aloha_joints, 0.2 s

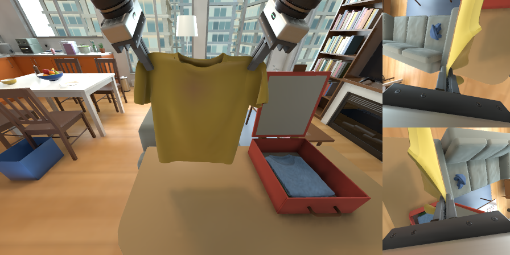R joints 141 36 -118 85 -61 71 -50, 529 -163 474, 46 21 -86, 88 0 47, 3. L joints 141 29 -118 84 121 -69 134, 529 114 474, 46 -21 -86, -88 0 -47, 3. Torso joints 431. Base. Head 0 34. Camera 128 0 542, 83 0 -56, 0 -100 0
[2.462, 0.510, -2.055, 1.462, 2.116, -1.197, 2.345, 0.02, 2.465, 0.633, -2.057, 1.489, -1.058, 1.237, -0.872, 0.03, 0.431, 0.000, 0.000, 0.000, 0.001, 0.599]

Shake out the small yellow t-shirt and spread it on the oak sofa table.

[2.462, 0.510, -2.055, 1.462, 2.115, -1.197, 2.345, 0.00, 2.465, 0.633, -2.057, 1.489, -1.059, 1.237, -0.872, 0.05, 0.431, 0.000, 0.000, 0.000, 0.001, 0.600]
